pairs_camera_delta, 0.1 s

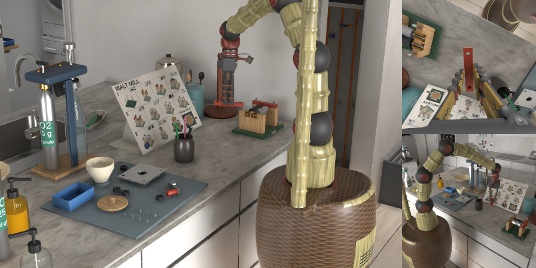R 112 -143 2495, -1 94 35, -17 35 -92, 21. Base. Camera 990, 0 -93 -36

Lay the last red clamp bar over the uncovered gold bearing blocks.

position x=+39 y=-9 z=+56 rotation rx=+0.4 ry=+10.0 rz=+3.3 grip=-8 | base forward=+0 left=+0 turn_left=+0.0
